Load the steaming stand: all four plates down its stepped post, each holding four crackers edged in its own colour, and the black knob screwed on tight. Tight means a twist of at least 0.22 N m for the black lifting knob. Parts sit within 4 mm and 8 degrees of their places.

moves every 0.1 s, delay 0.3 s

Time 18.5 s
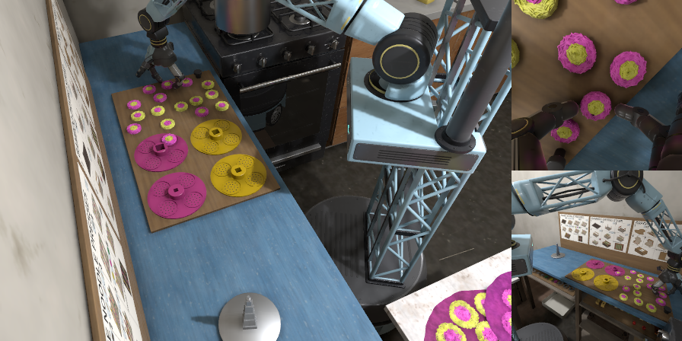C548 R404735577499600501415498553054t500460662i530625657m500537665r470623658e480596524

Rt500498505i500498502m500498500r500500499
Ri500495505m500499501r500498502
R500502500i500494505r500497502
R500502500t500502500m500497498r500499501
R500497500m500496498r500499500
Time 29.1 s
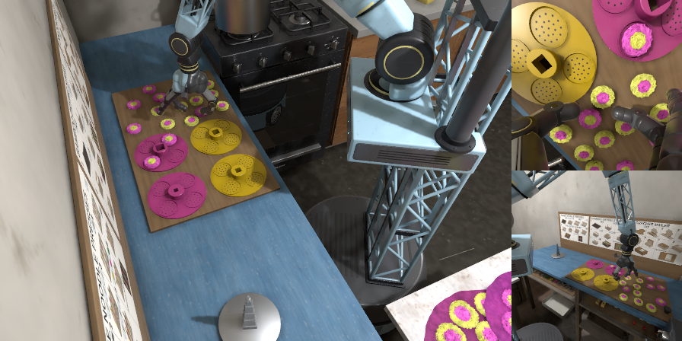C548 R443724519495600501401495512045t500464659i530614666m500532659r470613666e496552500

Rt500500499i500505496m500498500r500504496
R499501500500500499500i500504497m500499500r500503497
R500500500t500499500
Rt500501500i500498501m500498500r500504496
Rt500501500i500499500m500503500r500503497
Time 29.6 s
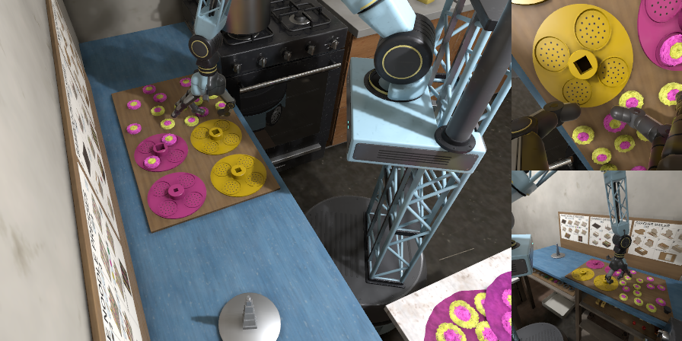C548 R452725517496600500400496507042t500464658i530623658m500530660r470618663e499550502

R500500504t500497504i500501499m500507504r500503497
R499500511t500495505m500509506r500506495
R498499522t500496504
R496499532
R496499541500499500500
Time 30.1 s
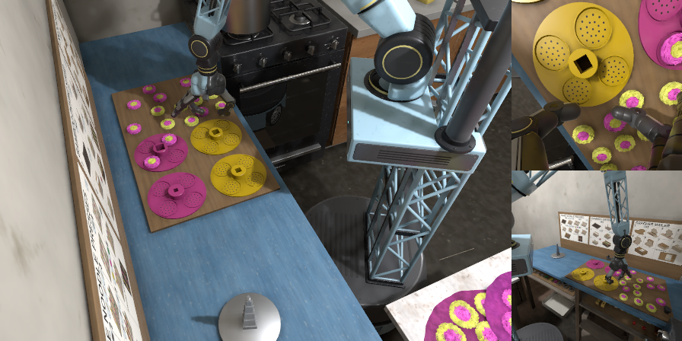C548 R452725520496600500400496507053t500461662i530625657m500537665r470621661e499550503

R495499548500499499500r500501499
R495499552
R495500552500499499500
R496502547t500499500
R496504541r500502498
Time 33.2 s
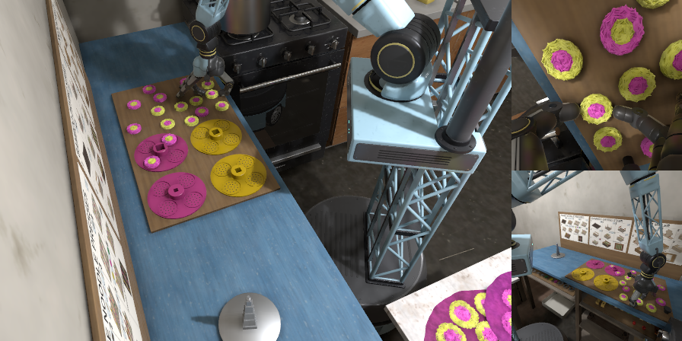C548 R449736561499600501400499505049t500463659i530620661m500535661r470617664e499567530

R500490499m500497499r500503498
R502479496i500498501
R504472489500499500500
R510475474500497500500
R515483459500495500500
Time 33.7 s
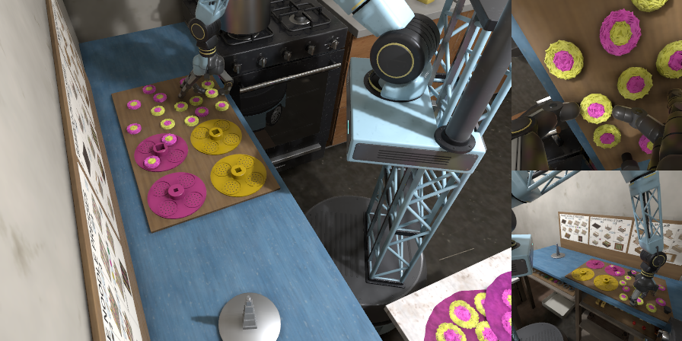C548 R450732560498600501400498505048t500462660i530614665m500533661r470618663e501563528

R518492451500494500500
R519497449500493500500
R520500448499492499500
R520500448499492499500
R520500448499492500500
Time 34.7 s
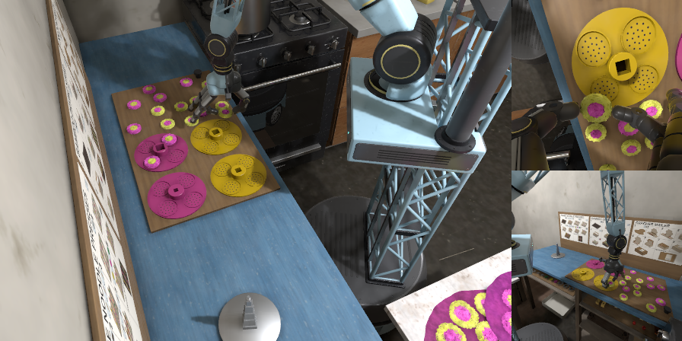C548 R467724513497600500402497481046t500463660i530614665m500532660r470617663e504545502

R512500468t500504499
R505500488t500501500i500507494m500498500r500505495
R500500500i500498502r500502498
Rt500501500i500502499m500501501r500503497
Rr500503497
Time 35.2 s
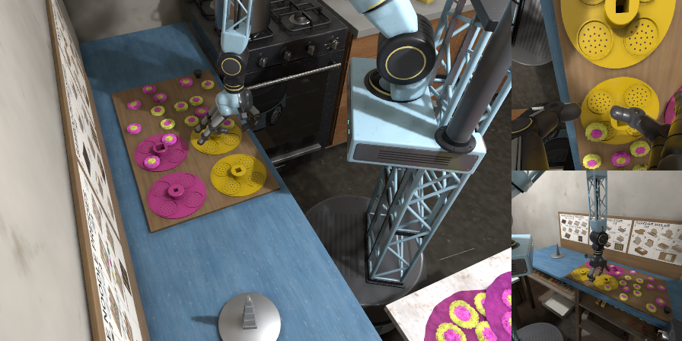C548 R475724494497600500404497471041t500466658i530623658m500530660r470619662e503542490

R500500501500499500500t500499500m500503501r500503497
R499500503500497500500t500496502m500506502r500504496
R498500505500494500500t500494505m500508506
R498500506500489500500m500506505r500506495
R498500507500485500500
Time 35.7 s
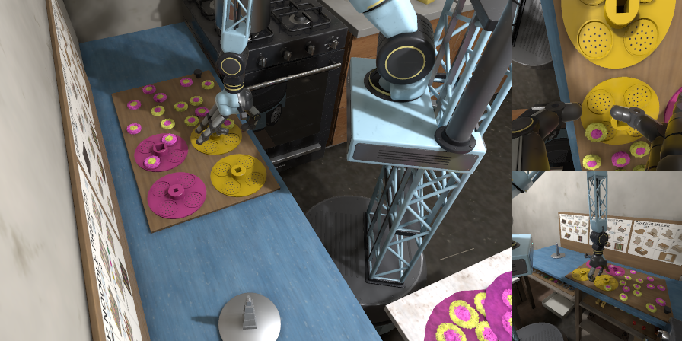C548 R474724494497600499405497470044t500465659i530625657m500532661r470615665e503543491

R498500507500483500500
R498500507500481500500r500505496
R498500507500481500500r500505496
R498500507500481500500t500499500r500505496
R497500506500481500500r500504496
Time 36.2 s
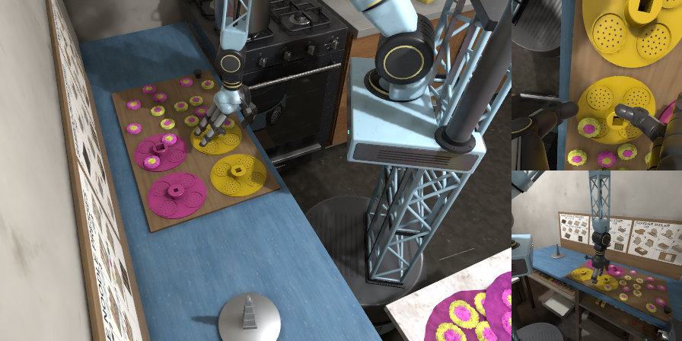C548 R473724498497600499418497442055t500460664i530625657m500539666r470619662e504543497

R497500506500481500500r500503497
R498500506500481500500
R498500506500481500500
R498500507500481500500
R498500507500481500500
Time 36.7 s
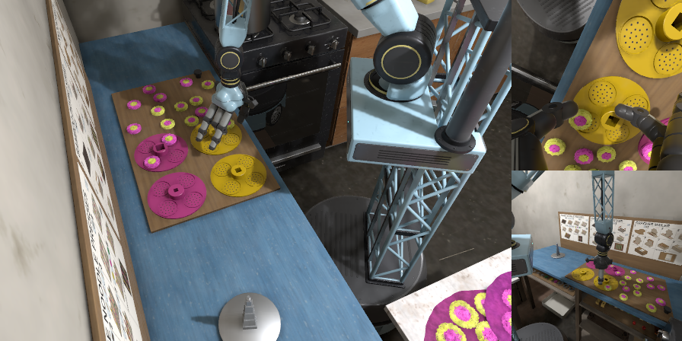C548 R472724501498600498440497420056t500459664i530625657m500538666r470624657e506544503

R498499507500481500500
R497499506500480500500
R498500506500481500500
R498501506500481500500
R498500506500481500500
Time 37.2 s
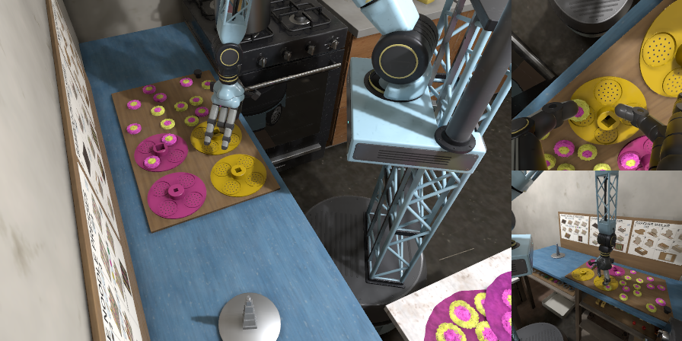C548 R471724505499600497476497403056t500459664i530625657m500538666r470625657e508545511

R497500506500481500500
R497500506500481500500
R498500506500481500500
R498500506500481500500
R498500506500481500500
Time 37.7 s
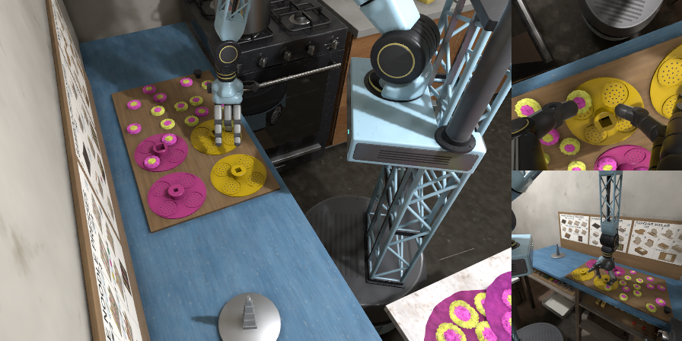C548 R470724507500600497507497400056t500459664i530625657m500538666r470625657e510547519

R498501506500481500500
R497501506500481500500
R498500507500481500500
R498500506500481500500
R498501506500483500500
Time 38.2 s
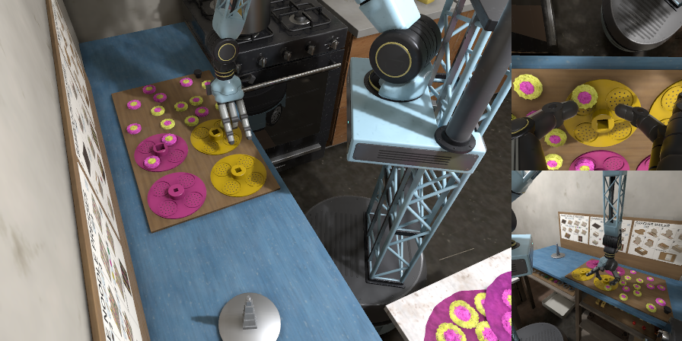C548 R468725511501600498545497411056t500459664i530625657m500538666r470625657e513550526

R497501506500485501500
R497501507500489501500
R498501506500494500500
hold
hold
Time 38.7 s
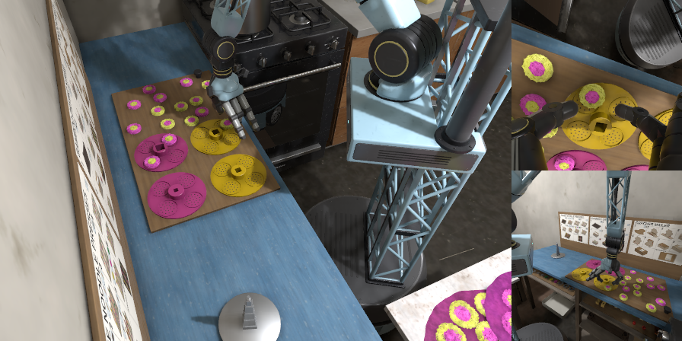C548 R467725514501600498566498425056t500459664i530625657m500538666r470625657e515552533

hold
hold
R500504500500498500500
R500508500501497500500
R500513501501496500500
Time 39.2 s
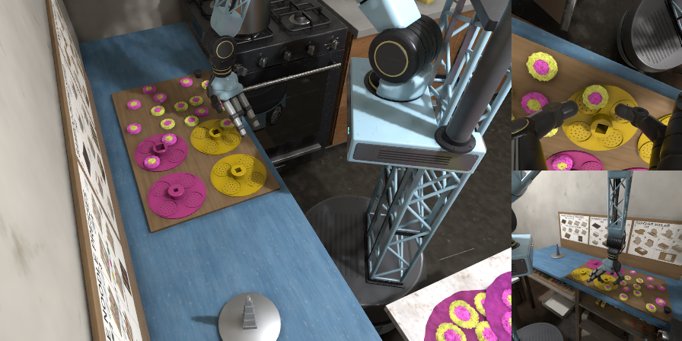C548 R467725515502600498567498426056t500459664i530625657m500538666r470625657e516553534

R500516500500496501500
R500515500
R500511500500499500500
R500506499
hold
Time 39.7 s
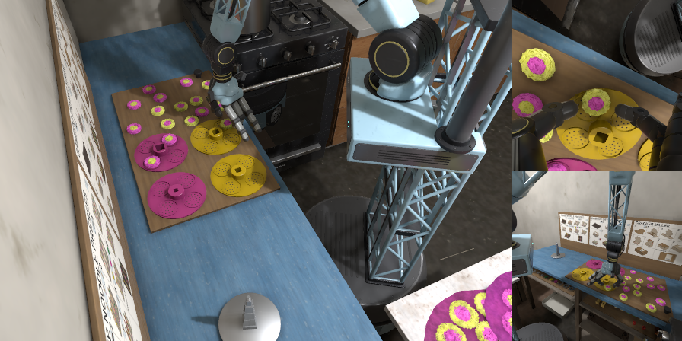C548 R467732515501600499572498430056t500459664i530625657m500538666r470625657e511557534

hold
R500503501t500504495m500496495
R500505501t500505494m500495494
R501506500m500495495
R500505500t500502499m500501500
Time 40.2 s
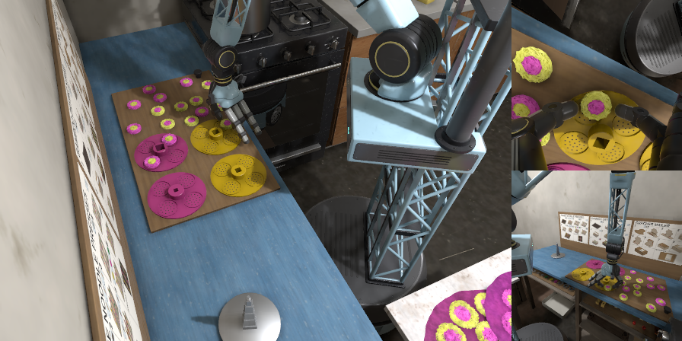C548 R467734515501600499572498430051t500461661i530625657m500536663r470625657e509558533

Rt500498504i500499501m500498500r500498502
R500502500t500498505i500497503r500494505
Rt500499503i500495504m500496498r500493506
R500500499r500494505
R500494500i500497503r500494504
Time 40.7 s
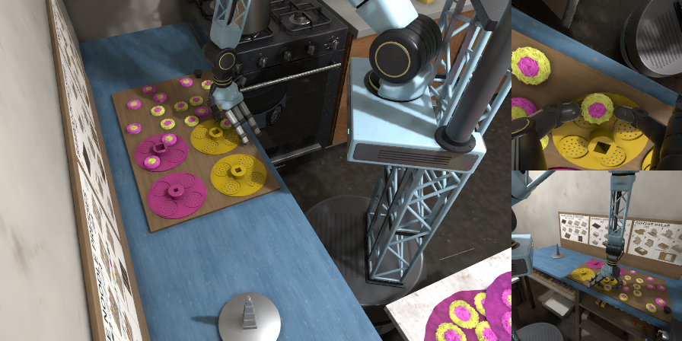C548 R467735515501600499572499430049t500463659i530623659m500535661r470621660e508559533

R500486498t500501500i500495504r500496503
R500478490500502500500
R499475479500505500500
R497481462499510500500t500502499m500498500r500498501
R497490451499516499500
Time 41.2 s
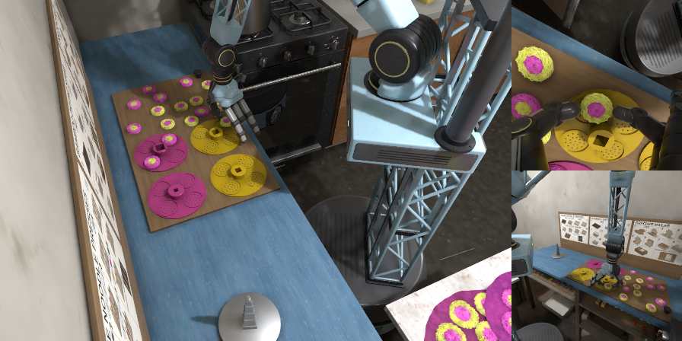C548 R467728512501600499570499429048t500462661i530615665m500534660r470615665e511555532

R497497445499519499500
R497500444500520499500
R497501444499520499500
R497502445499519499500
R497503452499517500500
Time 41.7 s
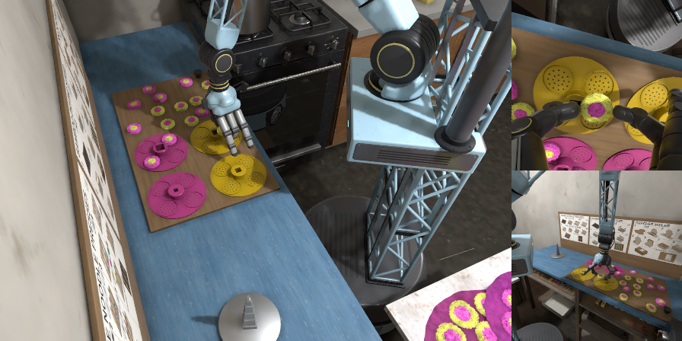C548 R465724486501600498545498411048t500463660i530615665m500534660r470612666e505549512

R498504459500513500500
R499506470500508500500
R499506481499504500500
R500504491
hold
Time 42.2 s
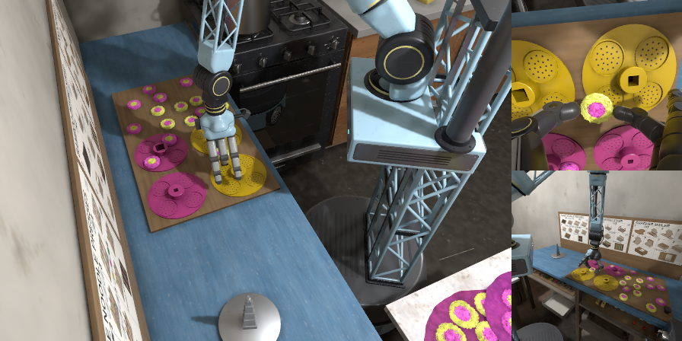C548 R464727465501600497523497403048t500463660i530615665m500534660r470613666e497549490

hold
hold
R500503498
R501506496
R501511495
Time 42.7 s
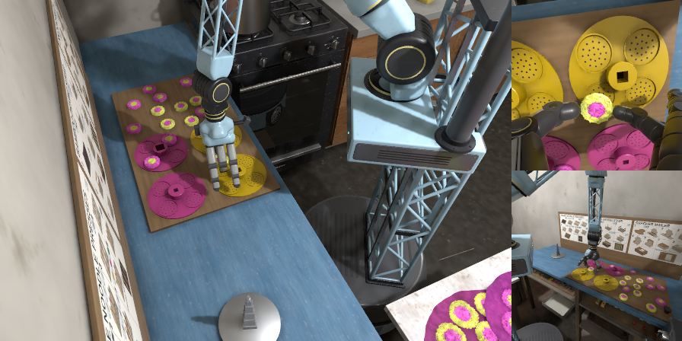C548 R464727463501600496522496403048t500463660i530615665m500534660r470613666e496550489

R501514497
R501514499
R500510500
Rt500501500m500499500
Rt500500501m500501500
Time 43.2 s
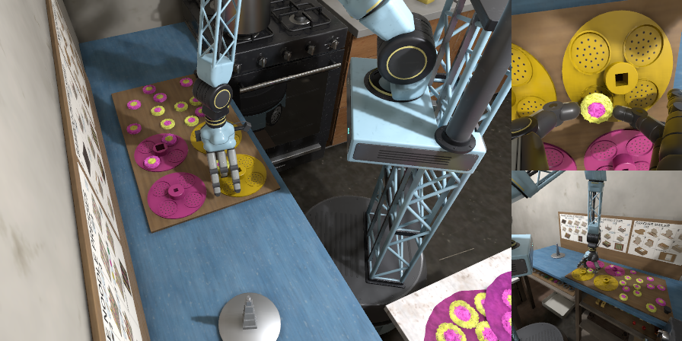C548 R464733462501600496522496403048t500463660i530615665m500534660r470613666e492554485

R500499500t500499500
R500498500t500499501m500501501
Rt500499502m500501502
R501498500t500498504i500501500m500503505r500501499
Rt500499502i500505496m500503505r500506496
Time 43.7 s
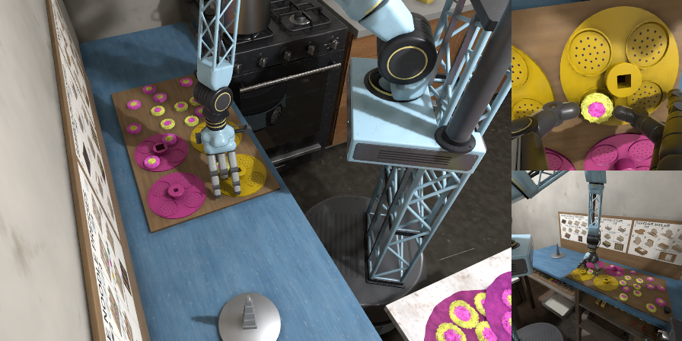C548 R464734462501600496522496403051t500462661i530615665m500535661r470613666e491554485

R500499500i500507494r500509494
Rt500500499i500505496m500500501r500509494
Rr500505495
R500499500t500499500i500505496
R500493500i500504496r500504496
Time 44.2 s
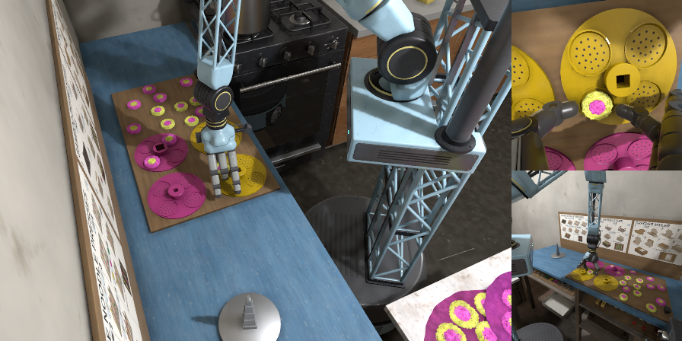C548 R464733462501600496522496403056t500460664i530619662m500539666r470622659e491554485

R499485502r500505496
R492480511500501500500i500504496
R484480522500503500500i500503497r500504496
R475486535500507500500
R470493542500511500500r500501499
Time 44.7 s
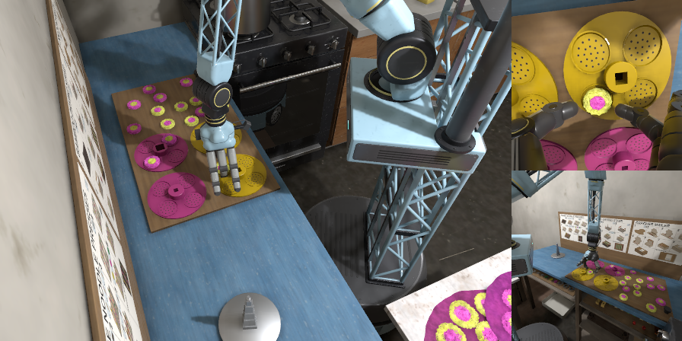C548 R462727465501600497521496402056t500459664i530620661m500539666r470624658e495550489

R468498544500515499500i500503497
R468500545500518500500
R469501544500519500500i500503497
R469500544500519500500i500506494
R468500544501519500500
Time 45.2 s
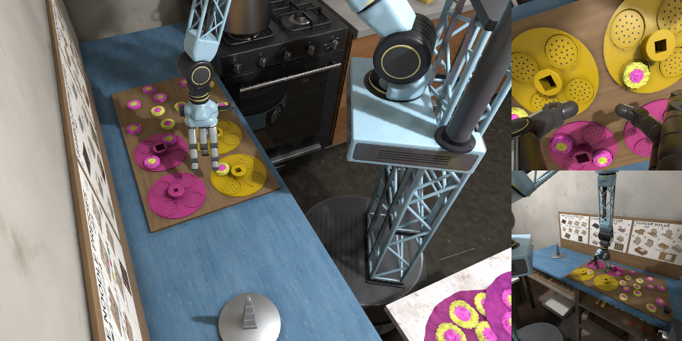C548 R448724484500600496500496400056t500459664i530619662m500539666r470625657e498553507

R468500544501518501500
R468500543501518501500
R469500544501519500500
R468500544500519500500
R469500543500519501500
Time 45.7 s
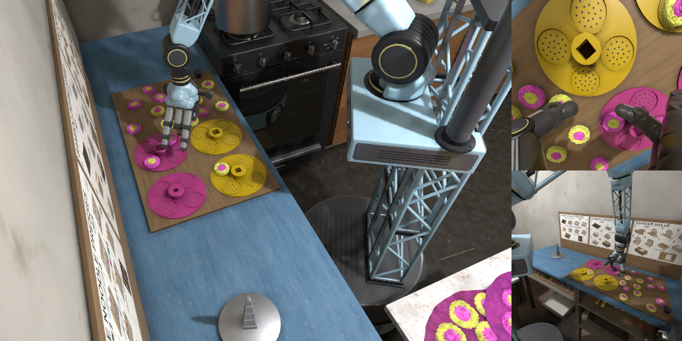C548 R430724509499600497463497407056t500459664i530619662m500539666r470625657e497560517

R469500544501518501500
R469500543501518500500
R468501543501519500500
R468500544501519501500
R468500544501518501500
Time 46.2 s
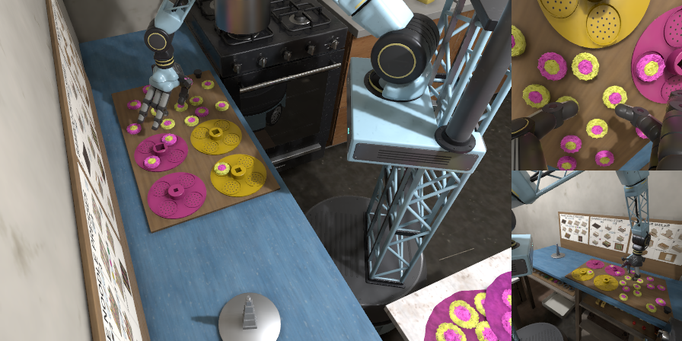C548 R414724532499600497434497425056t500459664i530619662m500539666r470625657e494570524

R468500543501518500500
R468501544501518500500
R469502543501517501500
R471503540500513501500
R475505535501509501500
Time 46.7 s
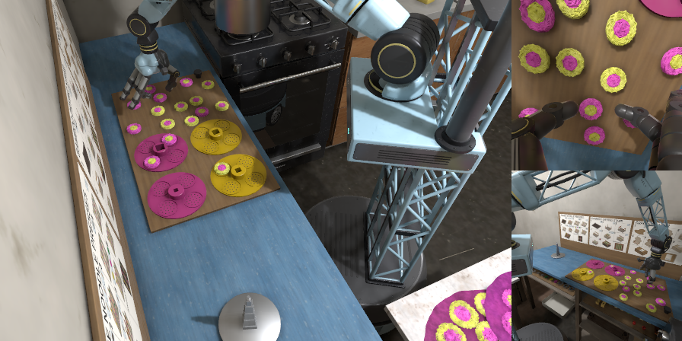C548 R399724553499600498415498448056t500459664i530619662m500539666r470625657e488585529

R481506526501505501500
R488505516501502501500i500503497
R494503508
Ri500506495
R500500499500500500500
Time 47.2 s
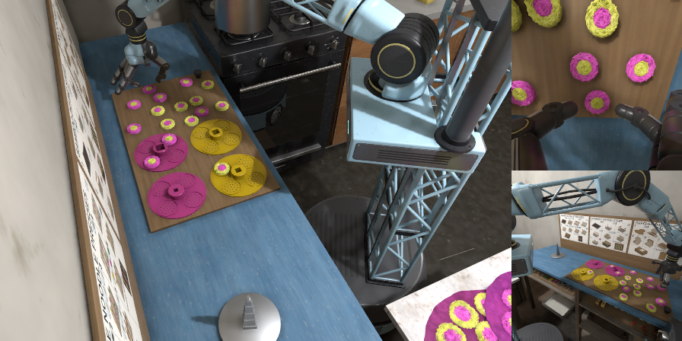C548 R387727569498600499408498462056t500459664i530618663m500539666r470625657e483602532

Ri500508493
Ri500503497
hold
R500504501
R500509501
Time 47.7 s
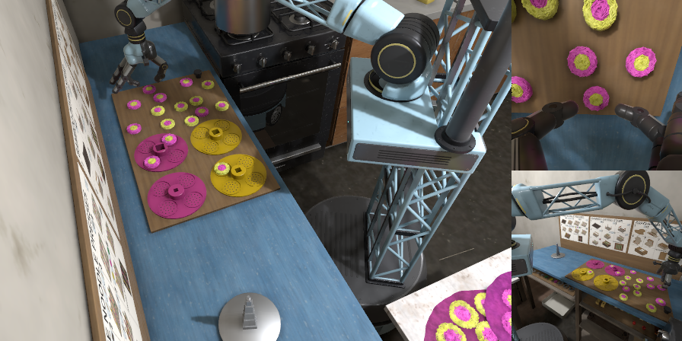C548 R387727569498600499408498462056t500459664i530625657m500539666r470625657e483603532

R500515501501500500500
R500517500
R500515500
R500511500
R500506500
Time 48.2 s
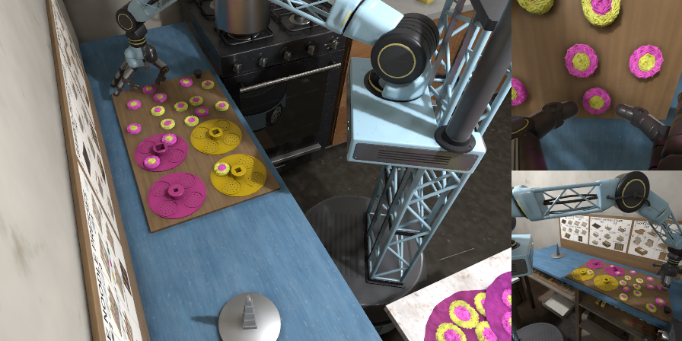C548 R387732570498600499408498462056t500459664i530624657m500539666r470625657e482607532

hold
hold
R500505500t500504495m500496495
R500508500t500505495m500495494
R500509500t500505495m500496495
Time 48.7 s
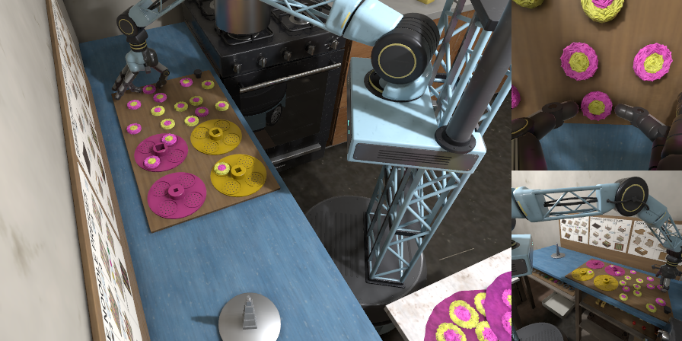C548 R387734570499600500408499462056t500459663i530624657m500539666r470625657e481609532

R500507500t500502500m500501500
Rt500498505i500497502m500498501r500497503
Ri500494505r500494505
Rt500500503i500494505m500497499
R500503499t500501501i500495504r500496503
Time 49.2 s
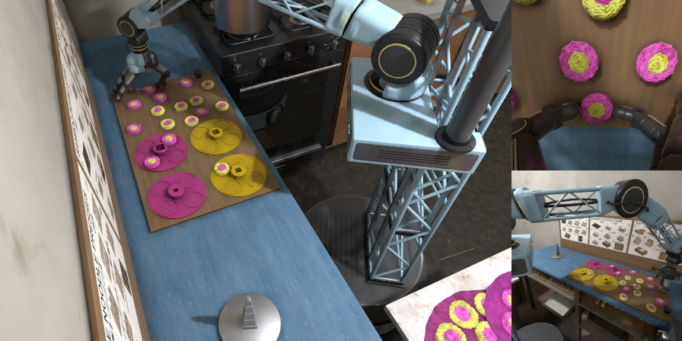C548 R387736570499600500408499462049t500463658i530624658m500535661r470625657e481610532

R500498499i500494504r500495504
R500490498
R503478494i500497503r500495503
R506469487
R512474471500499501500
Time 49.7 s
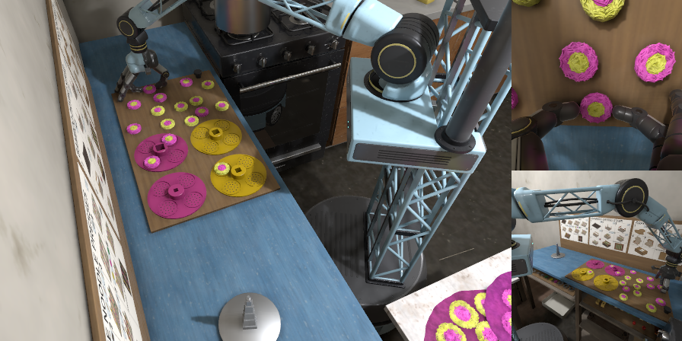C548 R387735569499600500408499462049t500462661i530614665m500534661r470616664e481608532

R518485455
R522493447t500502499i500500499
R523497446499499499500
R523499447i500499500
R522500447499499499500
